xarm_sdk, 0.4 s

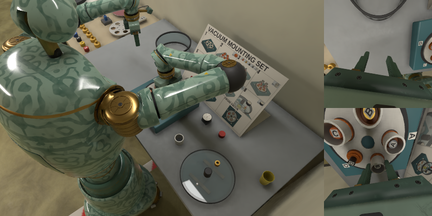R 371 -194 90, -4 -20 -98, 97 -25 1, 37. L 530 119 165, 1 0 -100, -69 -72 -1, 50. Base. Camera -126 -537 842, 45 37 -81, 57 -82 -6
right.set_servo_cartesian([370.7, -193.9, 90.3, 179.5, 12.0, 75.5])
right.set_gripper_position(289)
left.set_servo_cartesian([530.2, 119.5, 165.1, -179.6, -0.4, -44.0])
left.set_gripper_position(385)
base.move(0.0, 0.0, 0.0)

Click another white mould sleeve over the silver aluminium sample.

right.set_servo_cartesian([370.4, -193.6, 94.9, 179.6, 12.0, 75.5])
right.set_gripper_position(207)
left.set_servo_cartesian([530.1, 119.6, 165.8, -179.6, -0.4, -44.0])
base.move(0.2, -0.1, 0.0)
